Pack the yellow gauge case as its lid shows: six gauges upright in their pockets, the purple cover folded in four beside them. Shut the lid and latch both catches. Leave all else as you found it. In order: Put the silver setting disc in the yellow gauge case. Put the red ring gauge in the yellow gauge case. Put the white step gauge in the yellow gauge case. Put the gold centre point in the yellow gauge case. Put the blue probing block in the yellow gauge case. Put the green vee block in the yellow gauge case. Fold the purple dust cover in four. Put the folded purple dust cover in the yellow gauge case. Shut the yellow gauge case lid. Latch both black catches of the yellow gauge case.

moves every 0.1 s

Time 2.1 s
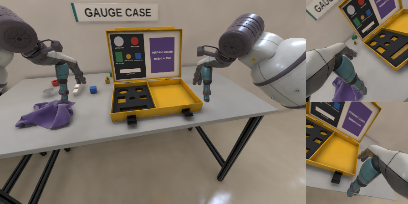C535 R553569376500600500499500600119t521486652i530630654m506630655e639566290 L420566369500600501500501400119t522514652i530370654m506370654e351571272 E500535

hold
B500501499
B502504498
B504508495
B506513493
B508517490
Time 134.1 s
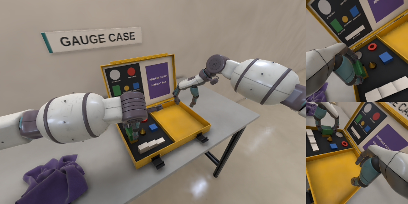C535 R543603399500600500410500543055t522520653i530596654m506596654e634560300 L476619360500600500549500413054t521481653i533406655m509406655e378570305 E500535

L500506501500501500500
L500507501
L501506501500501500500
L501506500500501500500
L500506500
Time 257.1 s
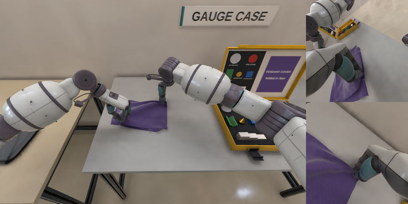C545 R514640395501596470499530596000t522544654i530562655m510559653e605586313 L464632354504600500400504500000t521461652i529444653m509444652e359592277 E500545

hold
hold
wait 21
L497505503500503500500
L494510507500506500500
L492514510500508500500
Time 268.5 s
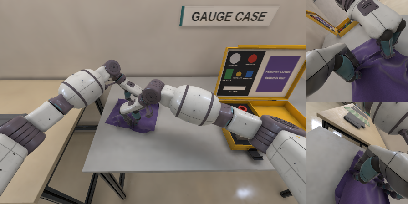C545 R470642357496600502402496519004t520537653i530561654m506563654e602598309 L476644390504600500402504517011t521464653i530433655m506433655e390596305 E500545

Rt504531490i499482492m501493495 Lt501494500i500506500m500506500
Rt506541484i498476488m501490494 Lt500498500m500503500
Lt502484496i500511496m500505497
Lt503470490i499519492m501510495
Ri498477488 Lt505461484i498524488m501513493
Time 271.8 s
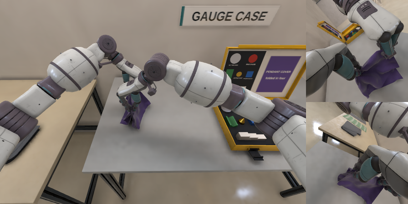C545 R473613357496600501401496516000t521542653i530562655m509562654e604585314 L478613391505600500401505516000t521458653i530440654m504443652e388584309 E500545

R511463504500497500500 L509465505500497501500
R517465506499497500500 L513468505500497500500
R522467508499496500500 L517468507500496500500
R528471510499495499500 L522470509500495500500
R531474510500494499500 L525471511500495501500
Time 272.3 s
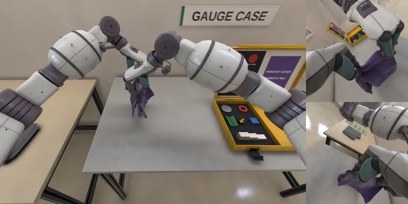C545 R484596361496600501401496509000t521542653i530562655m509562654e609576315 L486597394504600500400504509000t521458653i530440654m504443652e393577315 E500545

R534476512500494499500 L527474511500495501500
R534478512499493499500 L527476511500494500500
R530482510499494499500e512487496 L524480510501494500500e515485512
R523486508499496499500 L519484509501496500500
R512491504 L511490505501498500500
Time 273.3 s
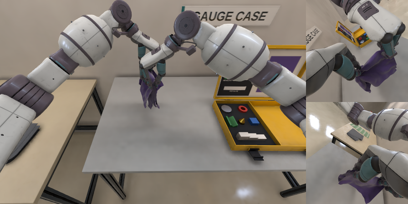C545 R499586366497600500400497500000t521542653i530562655m509562654e616570313 L498586399503600500400503500000t521458653i530440654m504443652e403569322 E500545

hold
hold
hold
hold
hold
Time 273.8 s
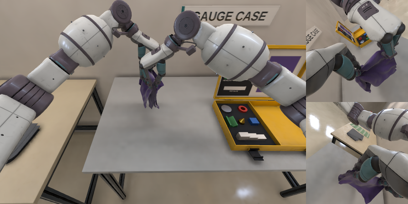C545 R499586366497600500400497500000t521542653i530562655m509562654e616570313 L498586399503600500400503500000t521457653i530440654m504443652e403569322 E500545

hold
hold
B500499500
B499496500
B499494500
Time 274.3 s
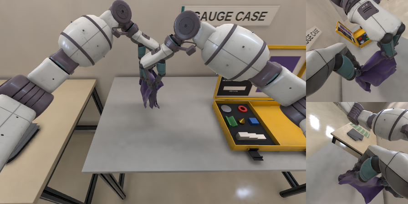C545 R499586366497600500400497500000t521542653i530562655m509562654e616570313 L498586399504600500400504500000t521457653i530440654m504443652e403569322 E500545

B498491500
B498489500
B497486500
B497484500
B497481500
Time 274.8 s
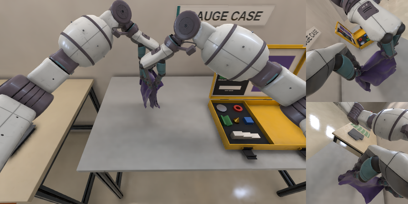C545 R499586366497600500400497500000t521542653i530562655m509562654e616570313 L498586399503600500400503500000t521457653i530440654m504443652e402569322 E500545

B497479500
B496477499
B495475499
B495472500
B495470500
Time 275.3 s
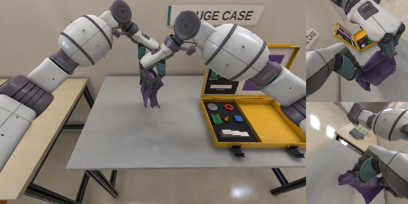C545 R499586366497600500400497500000t521542653i530562655m509562654e615570313 L498586399503600500400503500000t521457653i530440654m504443652e401569322 E500545

B494469500
B494467499
B494466500
B494464500
B493463500
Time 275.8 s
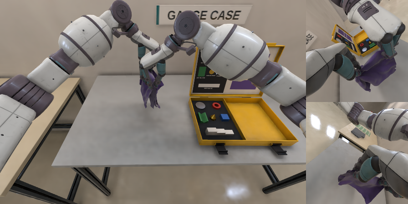C545 R499586366497600500400497500000t521542653i530562655m509562654e615570313 L498586399503600500400503500000t521457653i530440654m504443652e401569322 E500545

B493461499
B492460499
B492459500
B492458500
B493458500
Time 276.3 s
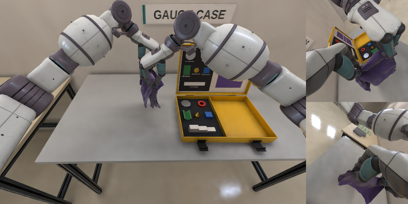C545 R499586366497600500400497500000t521542653i530562655m509562654e614570313 L498586399503600500400503500000t521457653i530440654m504443652e401569323 E500545

B493457499
B492457499
B492457500
B492457500
B492456500
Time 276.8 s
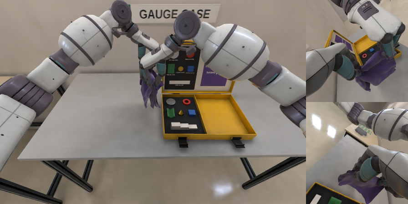C545 R499586366497600500400497500000t521542653i530562655m509562654e614570314 L498586399503600500400503500000t521457653i530440654m504443652e400569323 E500545

B492457499
B492457500
B493458499
B493458500
B493460499
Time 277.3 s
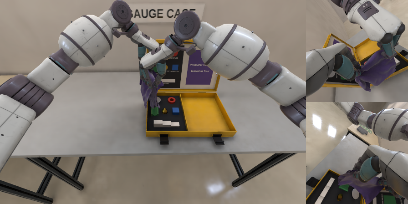C545 R499586366497600500400497500000t521542653i530562655m509562654e614570313 L498586399503600500400503500000t521457653i530440654m504443652e401569323 E500545

B492460500
B493461500
B493463500
B494465499
B494466499
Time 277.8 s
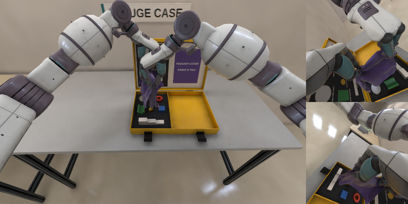C545 R499586366497600500400497500000t521542653i530562655m509562654e614570313 L498586399503600500400503500000t521457653i530440654m504443652e401569322 E500545

B494467500
B494469500
B495471500
B495473500
B495475500
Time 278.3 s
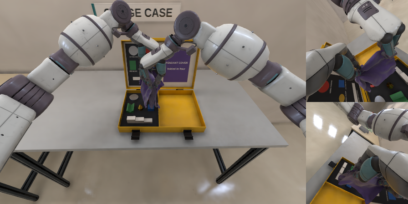C545 R499586366497600500400497500000t521542653i530562655m509562654e615570313 L498586399503600500400503500000t521457653i530440654m504443652e401569322 E500545

B496477500
B497479499
B497481499
B497484500
B497487500
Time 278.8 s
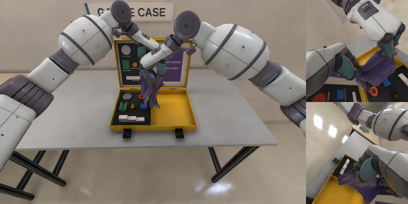C545 R498586366497600500400497500000t521542653i530562655m509562654e615570313 L498586399503600500400503500000t521457653i530440654m504443652e402569322 E500545

B498489500
B498491500
B499494500
hold
hold
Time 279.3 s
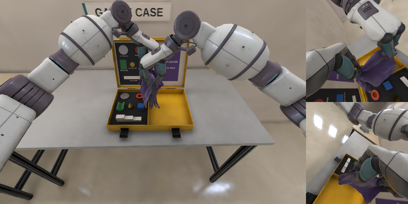C545 R498586366497600500400497500000t521542653i530562655m509562654e616570313 L498586399503600500400503500000t521457653i530440654m504443652e402569322 E500545

hold
hold
hold
hold
hold
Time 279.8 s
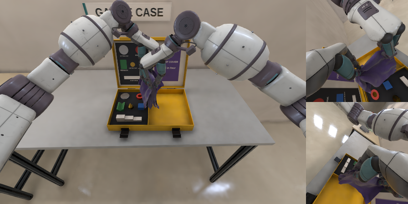C545 R499586366497600500400497500000t521542653i530562655m509562654e616570313 L498586399503600500400503500000t521457653i530440654m504443652e402569322 E500545

hold
hold
hold
hold
hold
